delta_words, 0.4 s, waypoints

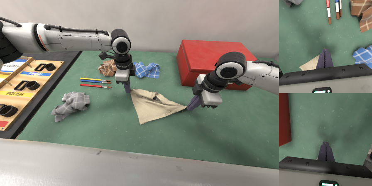R 258 441 228, -1 100 1, -12 1 -99, 2. L -62 422 322, 0 100 0, 11 0 99, 2. Base. Head 6 54. Camera 1268, 0 81 58, 100 0 0

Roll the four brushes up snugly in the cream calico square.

R right 0 tipaway 0 close 2 L left 1 up 6 away 9 close 2 B500500500
